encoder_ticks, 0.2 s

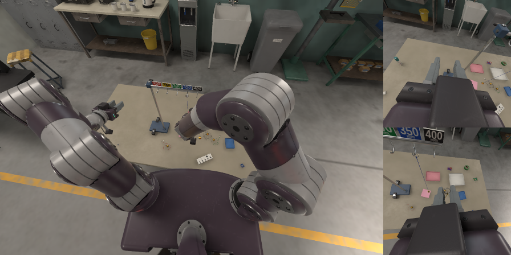R joints -51 6 30 118 90 -46 -57, 411 -9 1250, 75 -21 -63, -1 -95 30, 17. L joints 51 20 40 101 -66 -57 19, 472 430 1218, 91 -9 -40, -10 -100 0, 36. Torso joints 929. Base. Camera 9 7 1789, 51 3 -86, 6 -100 0
1467,2119,2385,3390,3068,1528,1399,17,2632,2272,2501,3196,1294,1401,2268,36,929,0,0,2048

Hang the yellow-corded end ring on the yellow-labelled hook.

1419,2182,2378,3300,3067,1496,1448,11,2632,2272,2501,3196,1293,1400,2268,36,929,0,0,2048
